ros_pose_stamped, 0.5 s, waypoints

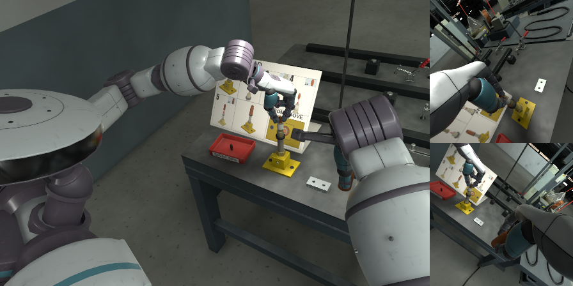R 664 -223 301, 0 0 -100, 90 44 0, 19, tips 22 38 153, 29 81 155, 6 75 155. L 790 111 218, 0 2 -100, -95 31 1, 0, tips 20 -47 153, 25 -71 155, 9 -54 80. Camera 199 -498 849, 38 67 -64, 80 -59 -14
right_pose: {position: {x: 0.6635, y: -0.2232, z: 0.3005}, orientation: {x: 0.529, y: 0.848, z: -0.001, w: 0.002}}
right_gripper: {position: 0.0194}
right_thumb: {thumb_x: 0.0221, thumb_y: 0.0380, thumb_z: 0.1527}
right_index: {index_x: 0.0294, index_y: 0.0811, index_z: 0.1548}
right_middle: {middle_x: 0.0057, middle_y: 0.0747, middle_z: 0.1547}
left_pose: {position: {x: 0.7896, y: 0.1113, z: 0.2185}, orientation: {x: -0.587, y: 0.810, z: 0.008, w: 0.004}}
left_gripper: {position: 0.0000}
left_thumb: {thumb_x: 0.0200, thumb_y: -0.0468, thumb_z: 0.1525}
left_index: {index_x: 0.0246, index_y: -0.0708, index_z: 0.1546}
left_middle: {middle_x: 0.0091, middle_y: -0.0540, middle_z: 0.0798}

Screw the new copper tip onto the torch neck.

right_pose: {position: {x: 0.6633, y: -0.2234, z: 0.3009}, orientation: {x: 0.529, y: 0.848, z: -0.001, w: 0.002}}
right_gripper: {position: 0.0041}
right_thumb: {thumb_x: 0.0233, thumb_y: 0.0494, thumb_z: 0.1496}
right_index: {index_x: 0.0289, index_y: 0.0707, index_z: 0.1517}
right_middle: {middle_x: 0.0061, middle_y: 0.0730, middle_z: 0.1537}
left_pose: {position: {x: 0.7915, y: 0.1109, z: 0.2195}, orientation: {x: -0.177, y: 0.984, z: 0.000, w: 0.000}}
left_thumb: {thumb_x: 0.0240, thumb_y: -0.0627, thumb_z: 0.1473}
left_index: {index_x: 0.0270, index_y: -0.0551, index_z: 0.1480}
left_middle: {middle_x: 0.0091, middle_y: -0.0560, middle_z: 0.0791}
